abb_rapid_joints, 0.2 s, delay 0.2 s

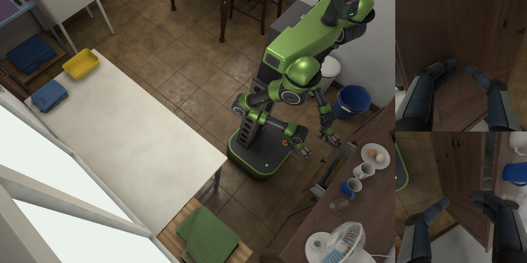R joints -13 -39 130 3 -92 10, 291 -175 276, 61 8 -79, 79 1 62, 44, tips 0 -31 146, 12 30 147, -12 30 147. L joints -23 -19 84 -4 -47 16, 423 111 119, 84 -15 -53, -52 6 -85, 13, tips 0 15 145, 12 -14 147, -12 -15 147. Torso joints 676. Base. Camera 230 -973 1827, -30 29 -91, 74 67 -3
T_ROB_R: MoveAbsJ [-12.9,-39.4,130.1,3.5,-92.0,9.9], vmax, fine, tool0;
T_ROB_R: g_MoveTo 43.6;
T_ROB_R: Set_thumb [0.0,-30.9,145.5];
T_ROB_R: Set_index [11.5,29.9,146.7];
T_ROB_R: Set_middle [-11.5,29.7,146.5];
T_ROB_L: MoveAbsJ [-22.6,-18.8,83.8,-3.5,-46.9,16.0], vmax, fine, tool0;
T_ROB_L: g_MoveTo 12.7;
T_ROB_L: Set_thumb [0.0,14.9,145.5];
T_ROB_L: Set_index [11.5,-14.2,147.0];
T_ROB_L: Set_middle [-11.5,-15.5,147.0];
Set_torso [676.4];
Set_base [0.0,0.0,0.0];

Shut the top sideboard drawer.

T_ROB_R: g_MoveTo 43.9;
T_ROB_R: Set_thumb [0.0,-31.0,145.5];
T_ROB_R: Set_index [11.5,30.4,146.7];
T_ROB_R: Set_middle [-11.5,29.4,146.4];
T_ROB_L: MoveAbsJ [-21.0,-16.2,81.9,-3.1,-47.1,14.1], vmax, fine, tool0;
T_ROB_L: g_MoveTo 19.4;
T_ROB_L: Set_thumb [0.0,15.1,144.8];
T_ROB_L: Set_index [11.5,-14.1,147.0];
T_ROB_L: Set_middle [-11.5,-27.5,149.8];
